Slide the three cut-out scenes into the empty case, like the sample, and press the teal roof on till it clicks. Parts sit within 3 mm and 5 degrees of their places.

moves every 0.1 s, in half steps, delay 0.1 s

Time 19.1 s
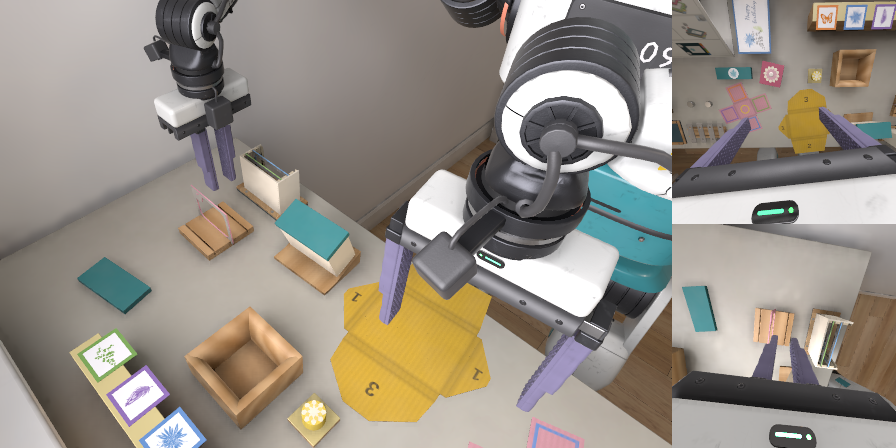C547 R452635396501600500568500573024e484547461 L530601303500600500418500558128e600543279

hold
R497498497
hold
hold
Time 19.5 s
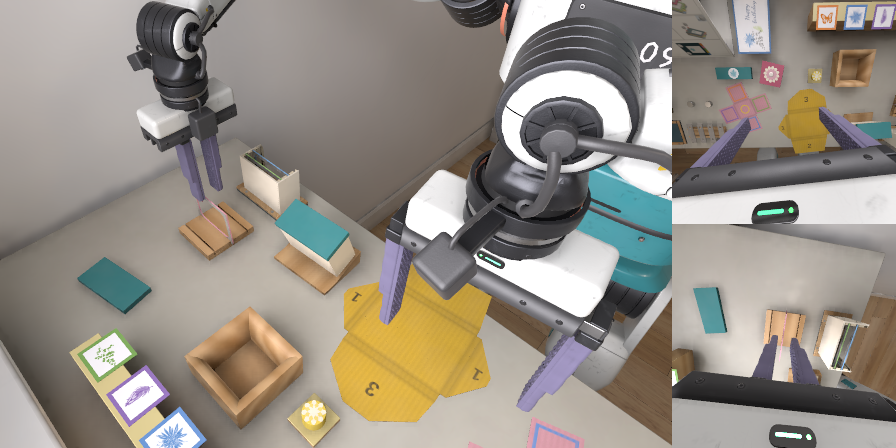C547 R449636392500600500568500573024e482552458 L530601303500600500418500558128e600543279

R500512500
R500522500
R500524500
R500522500
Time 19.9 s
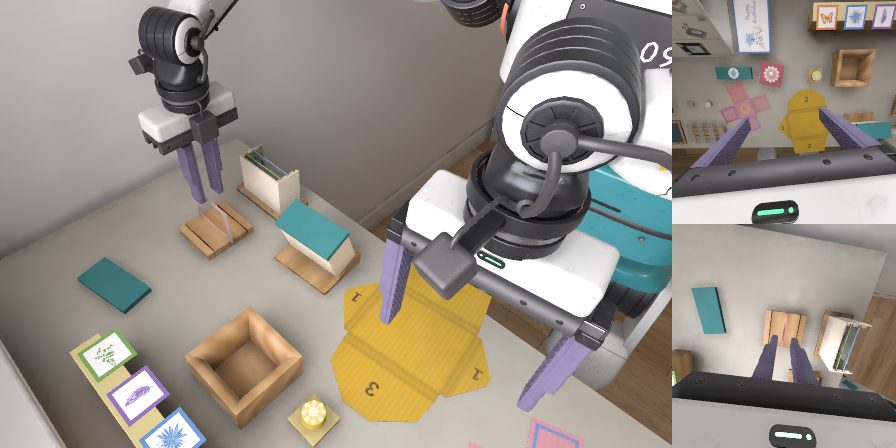C547 R449638392500600500568500573024e481553457 L530601303500600500418500558128e600543279

R500514500
R500504500
hold
R500500500500500500476
R500500500
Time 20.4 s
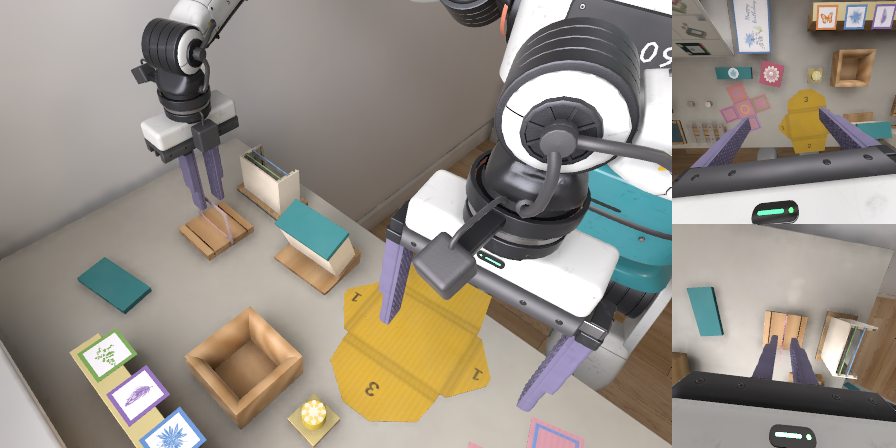C547 R449641392500600500568500573024e481553457 L530601303500600500418500558128e600543279

hold
hold
hold
hold
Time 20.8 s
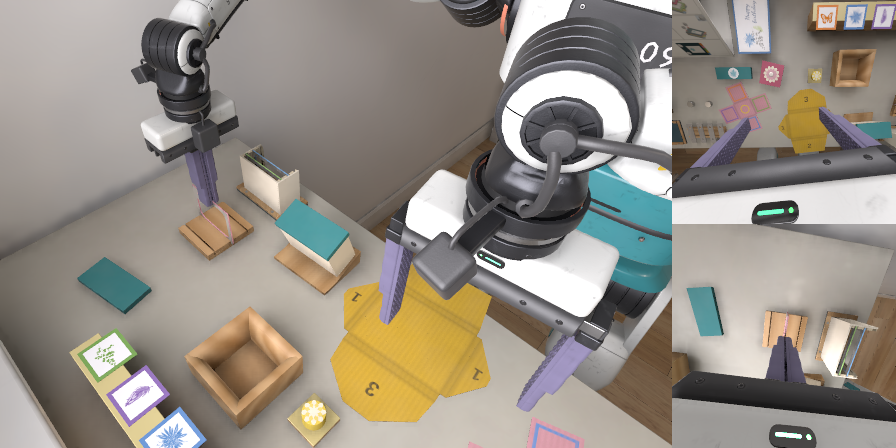C547 R449641392500600500568500573001e481553457 L530601303500600500418500558128e600543279

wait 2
R500490500
R500476500
R500456500
R500438500
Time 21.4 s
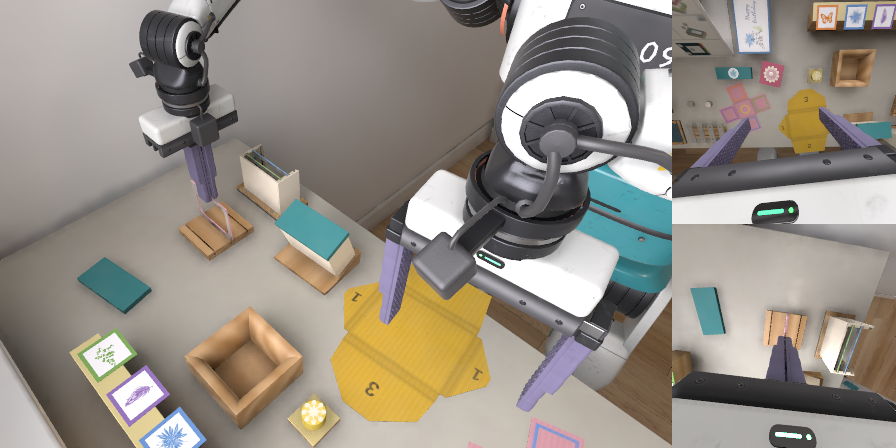C547 R449639392500600500568500573001e481553457 L530601303500600500418500558128e600543279

R500422500
R505414504
R515428517
R530450533e531466530
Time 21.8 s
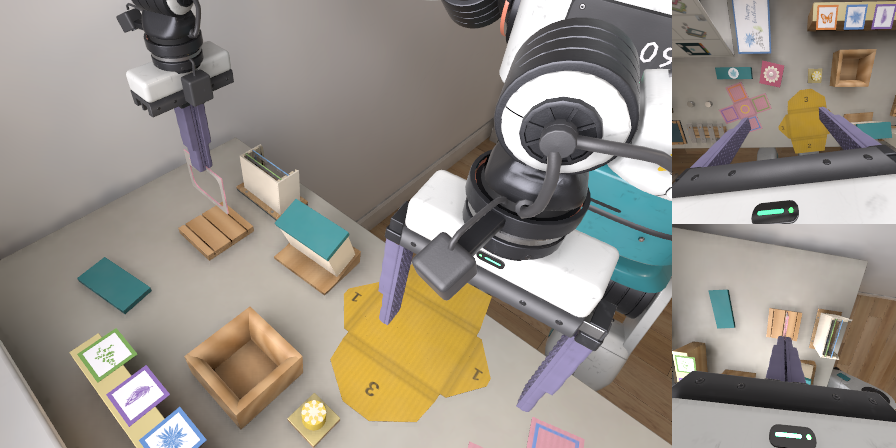C547 R450620393499600500568501573001e483549460 L530601303500600500418500558128e600543279

R547474551
R558492564
R563502570
R565504569
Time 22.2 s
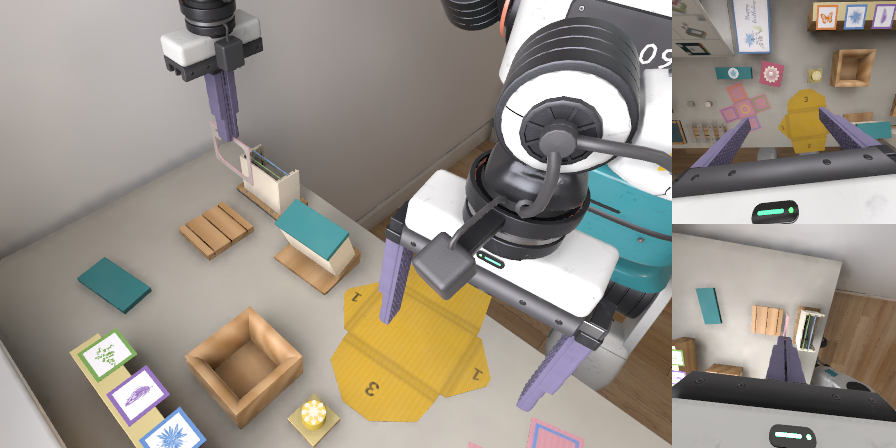C547 R461616405499600500568501573001e495538468 L530601303500600500418500558128e600543279

R560508565
R553512557
R536516538
R518518520
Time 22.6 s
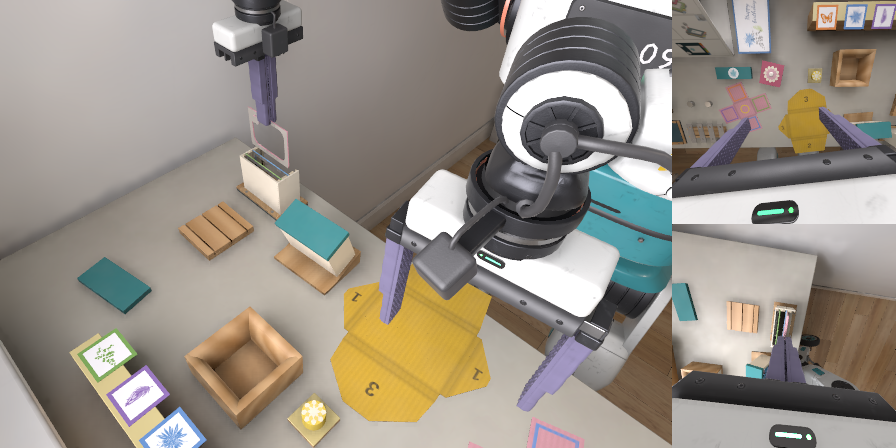C547 R473618418499600500568501573001e513528477 L530601303500600500418500558128e600543279

R505512509
hold
hold
hold
R500506500
